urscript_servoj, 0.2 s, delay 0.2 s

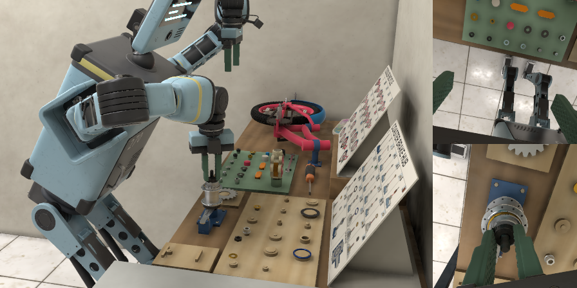R joints 151 48 -113 129 -73 78 139, 391 -195 127, 0 1 -100, 90 44 0, 20. L joints 157 47 -79 113 -49 112 -103, 353 213 354, 0 0 -100, 0 -100 0, 110. Torso joints 363. Base. Camera 715 -1389 627, -24 92 -32, 97 25 -1
servoj([2.6348, 0.8461, -1.9678, 2.2545, -1.2809, 1.3601, 2.4186]) # right
rq_move(208) # right
servoj([2.7418, 0.8248, -1.3809, 1.9676, -0.8636, 1.9619, -1.8059]) # left
rq_move(0) # left
set_torso([0.363])
set_base([0.000, 0.000, 0.0000])

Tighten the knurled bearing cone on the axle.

servoj([2.6777, 0.8329, -2.0147, 2.2493, -1.2630, 1.3321, 2.7882]) # right
rq_move(255) # right
set_base([0.000, 0.000, -0.0001])
